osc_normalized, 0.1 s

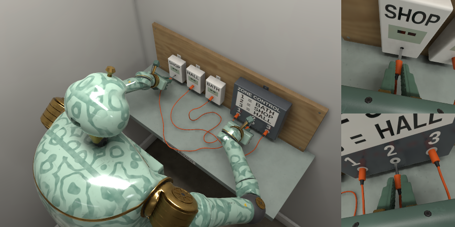R 595 -153 942, 75 2 -66, -1 -100 -5, 12. L 606 319 944, 77 1 -64, -2 -100 -4, 12. Base. Camera -104 -436 2052, 40 44 -80, 66 -75 -8

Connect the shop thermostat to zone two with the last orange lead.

[0.026, -0.003, -0.001, 0.000, 0.000, 0.000, 1.00, 0.027, -0.002, 0.000, 0.000, 0.000, 0.000, 1.00, 0.000, 0.000, 0.000]
